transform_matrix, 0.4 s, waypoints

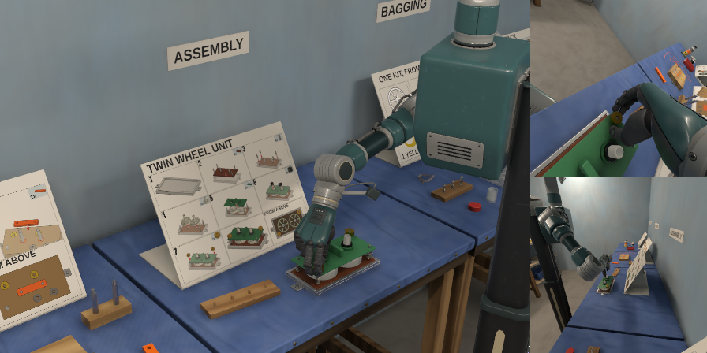R 317 39 64, 1 -1 -100, -6 100 -1, 26, tips 12 27 124, 23 66 125, 6 68 126, -10 41 57, -22 41 52. Base. Camera -258 1300 980, 44 -78 -45, -87 -50 1
matrix: -0.998 -0.062 0.008 0.317 -0.062 0.998 -0.007 0.039 -0.007 -0.008 -1.000 0.064; gripper: 0.026; thumb: 0.012 0.027 0.124; index: 0.023 0.066 0.125; middle: 0.006 0.068 0.126; ring: -0.010 0.041 0.057; little: -0.022 0.041 0.052
base: 0.000 0.000 0.000

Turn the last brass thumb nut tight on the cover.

matrix: -0.573 -0.820 0.000 0.317 -0.820 0.573 0.003 0.041 -0.002 0.002 -1.000 0.064; gripper: 0.018; thumb: 0.015 0.030 0.124; index: 0.023 0.063 0.125; middle: 0.006 0.062 0.125; ring: -0.010 0.040 0.066; little: -0.021 0.039 0.060
